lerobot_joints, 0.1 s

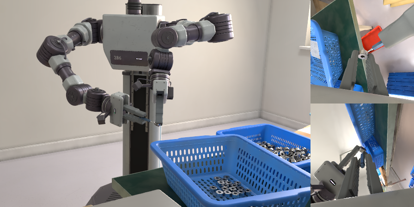R joints 82 5 -129 76 33 -5 -173, 603 217 123, 35 93 -14, -14 -10 -99, 16. L joints 100 41 -105 100 -71 -21 72, 621 267 112, 46 11 -88, -85 -22 -48, 19. Torso joints 630. Camera 1730 529 459, -94 -23 -23, -25 97 2
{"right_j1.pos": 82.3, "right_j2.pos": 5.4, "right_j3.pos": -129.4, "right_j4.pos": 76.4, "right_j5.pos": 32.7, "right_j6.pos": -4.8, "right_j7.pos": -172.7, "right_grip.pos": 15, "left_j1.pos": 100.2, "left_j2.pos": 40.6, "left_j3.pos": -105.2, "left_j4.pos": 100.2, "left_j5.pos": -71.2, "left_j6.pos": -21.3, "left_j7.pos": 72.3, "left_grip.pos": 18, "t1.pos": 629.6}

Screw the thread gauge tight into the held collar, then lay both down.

{"right_j1.pos": 82.1, "right_j2.pos": 5.6, "right_j3.pos": -129.3, "right_j4.pos": 76.4, "right_j5.pos": 32.9, "right_j6.pos": -4.6, "right_j7.pos": -172.5, "right_grip.pos": 7, "left_j1.pos": 100.2, "left_j2.pos": 40.6, "left_j3.pos": -105.2, "left_j4.pos": 100.2, "left_j5.pos": -71.2, "left_j6.pos": -21.3, "left_j7.pos": 72.3, "left_grip.pos": 0, "t1.pos": 629.6}
